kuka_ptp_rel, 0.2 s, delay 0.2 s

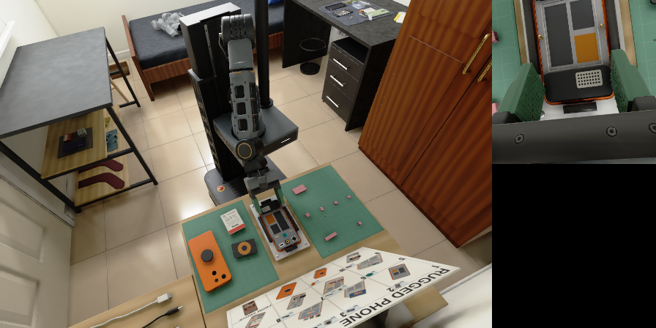R joints 27 10 133 116 15 49, 480 -168 39, 72 -10 -69, -14 -99 0, 68. Torso joints 369. Base. Camera 825 -392 749, -58 27 -77, 51 86 -8

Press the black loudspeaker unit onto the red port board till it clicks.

PTP_REL {A1 0.00, A2 0.89, A3 -0.08, A4 2.37, A5 0.39, A6 -2.47}
GRIP(57.6)
